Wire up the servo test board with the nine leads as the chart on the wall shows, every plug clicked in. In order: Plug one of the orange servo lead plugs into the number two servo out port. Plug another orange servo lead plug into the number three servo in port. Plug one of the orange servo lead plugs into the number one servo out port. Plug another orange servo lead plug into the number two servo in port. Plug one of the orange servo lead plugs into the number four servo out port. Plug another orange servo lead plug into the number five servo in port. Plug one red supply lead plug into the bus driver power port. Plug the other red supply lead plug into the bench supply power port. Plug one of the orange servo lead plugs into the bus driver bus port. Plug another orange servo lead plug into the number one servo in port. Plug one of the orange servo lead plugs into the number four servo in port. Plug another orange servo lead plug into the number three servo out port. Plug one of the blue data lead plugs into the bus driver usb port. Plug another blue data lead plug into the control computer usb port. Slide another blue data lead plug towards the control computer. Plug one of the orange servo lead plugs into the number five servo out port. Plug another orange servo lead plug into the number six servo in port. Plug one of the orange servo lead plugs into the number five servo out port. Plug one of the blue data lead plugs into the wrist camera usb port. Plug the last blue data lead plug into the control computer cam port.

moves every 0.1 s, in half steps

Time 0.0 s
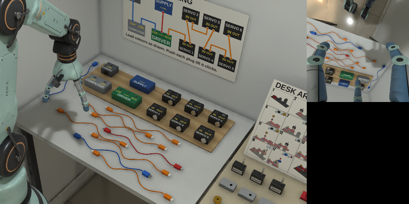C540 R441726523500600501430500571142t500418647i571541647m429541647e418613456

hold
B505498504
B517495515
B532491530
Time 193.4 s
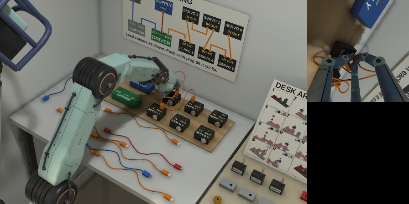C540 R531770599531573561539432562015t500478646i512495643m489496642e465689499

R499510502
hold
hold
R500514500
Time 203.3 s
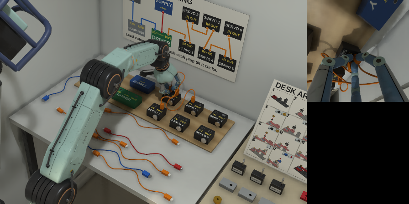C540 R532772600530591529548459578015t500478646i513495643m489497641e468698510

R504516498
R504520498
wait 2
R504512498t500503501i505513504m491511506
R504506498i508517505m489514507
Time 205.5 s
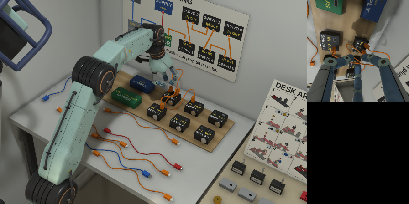C540 R526754586529594515574468559022t500481646i516510647m484510647e463691503

R505480454496536510500
R504484451496534510500
R506490448496534510500
R510496450498534511500
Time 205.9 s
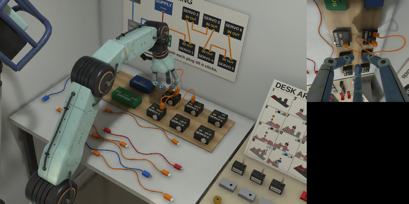C540 R527751575525597505589475538022t500481646i516510647m484510647e463689500

R510500450498534511500
R510504450499534509500
R510506450499536509500
R510510450501534510500
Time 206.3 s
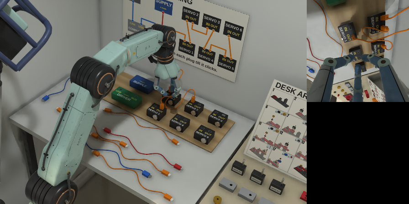C540 R528752564519598500597482514022t500481646i516510647m484510647e464687496

R512514449501534510500
R512516449501534510500
R512518453502534508500
R512520453504536509500
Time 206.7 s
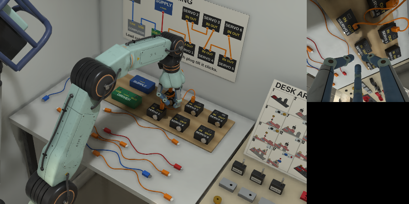C540 R531755553511599498599489488022t500481646i516510647m484510647e464685492

R512524453504536509500
R512526453504534509500
R513528456505534508500
R512532458505534508500
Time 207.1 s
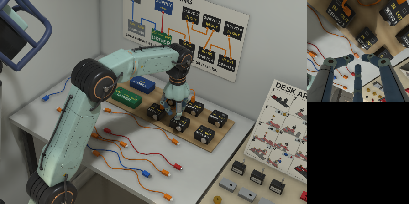C540 R533761543504600500593496462022t500481646i516510647m484510647e465684489

R509536463505534508500
R509538466506536506500
R509542470506536506500
R506544475506532506500
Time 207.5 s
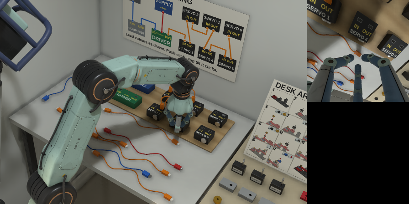C540 R535769536499600504579503439022t500481646i516510647m484510647e467684487

R503542483505520503500
R501532491502510501500
R499518497
R500508500500500500500
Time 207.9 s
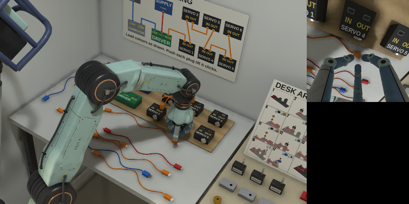C540 R535776534498600506573506432022t500481646i516510647m484510647e468684487

hold
hold
R499492502502490501500t500499500i501501500m499501500
R496484502504478505500
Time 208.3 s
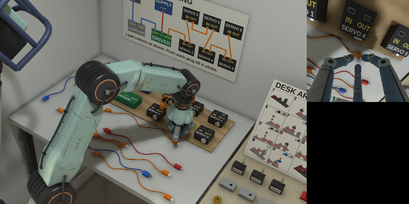C540 R535776534497600506575506434023t500481646i516510647m484510647e468684487

R496488502506470506500
R497496501505464508500i501500500m499500500
R500498500505462508500
R499498502504464509500
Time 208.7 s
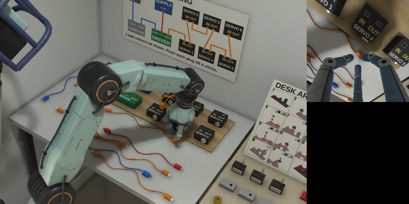C540 R534774534490599509589512455025t500480647i518510647m482510647e470685487

R497500501504464509500
R499500502504462509500
R499500502504464509500
R499500502501464510500
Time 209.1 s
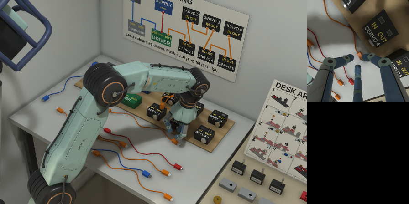C540 R533774534482598507596519481025t500480647i518510647m482510647e473688489

R499500502501462510500
R499500502501462510500
R499500502499464509500
R498500503499464509500
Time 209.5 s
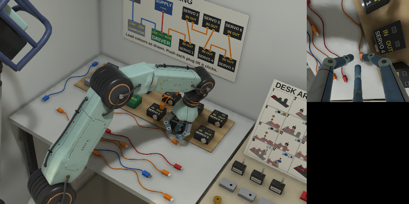C540 R533773535474596501596526509025t500480647i518510647m482510647e478691491

R498502503498464511500
R498502503498462511500
R498502503496462510500
R496500502496462507500
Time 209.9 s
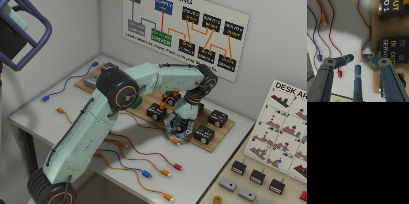C540 R532774535468594491588533535025t500480647i518510647m482510647e482696495

R496500502495464509500
R498502503495464509500
R498502503495464509500
R496502502495462509500
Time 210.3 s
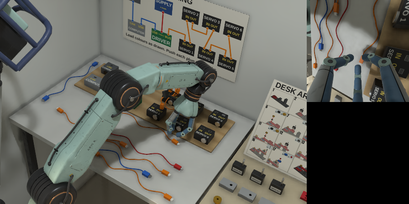C540 R532774535466592478573540556025t500480647i518510647m482510647e484700499

R498502503494462506500
R498502503494462506500
R496500502491464506500
R496502502491464506500
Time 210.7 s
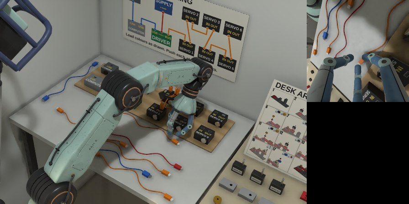C540 R531774535470589465552546572025t500480647i518510647m482510647e484703503

R495502504492462505500
R495502504492462505500
R496502502491464504500
R496502502492464502500
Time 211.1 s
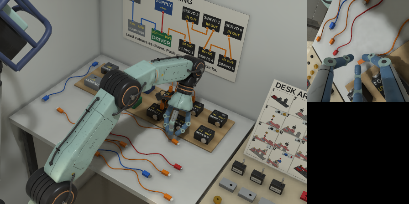C540 R531774536479585452529552580025t500480647i518510647m482510647e483705507

R496502502492462502500
R495500504490462501500
R495502504490462501500
R495502501491464499500
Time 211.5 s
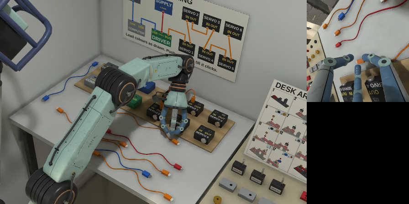C540 R530774536493581442505558581025t500480647i518510647m482510647e479704509

R495502501491464499500
R496502502491462499500
R496502502491462499500
R495502501490462496500
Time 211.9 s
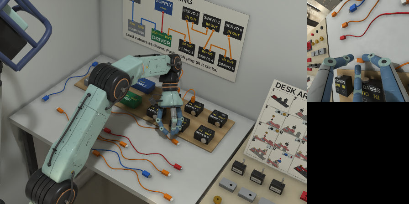C540 R530775536510577437483563575025t500480647i518510647m482510647e474701510

R495502501490464496500
R495502501492464498500
R495502501493464496500
R496502500491462495500
